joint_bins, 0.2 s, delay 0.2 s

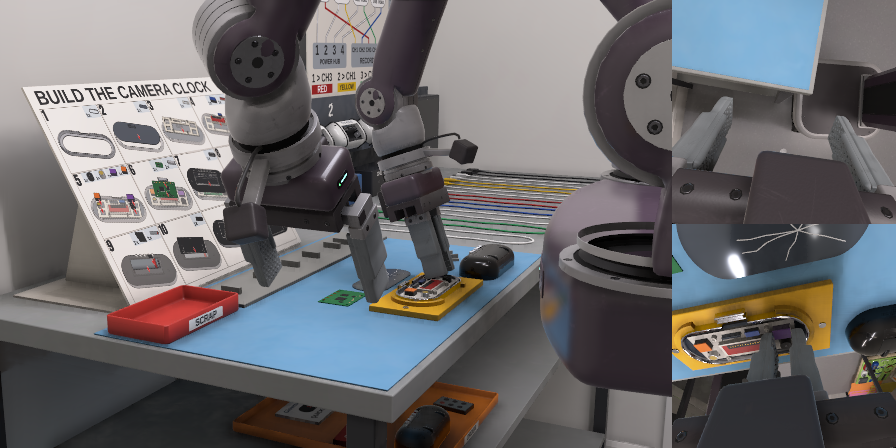R joints 21 30 26 102 -8 41 -8, 327 -310 815, -34 3 -94, -12 -99 1, 16. L joints 0 -8 54 103 46 44 -133, 336 77 900, -5 -50 -87, -99 11 -1, 94. Torso joints 643. Base. Camera 71 734 1089, 35 -92 -20, -93 -35 0

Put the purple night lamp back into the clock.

128 127 128 129 127 127 127 83 128 128 128 128 128 128 128 255 128 128 128 128
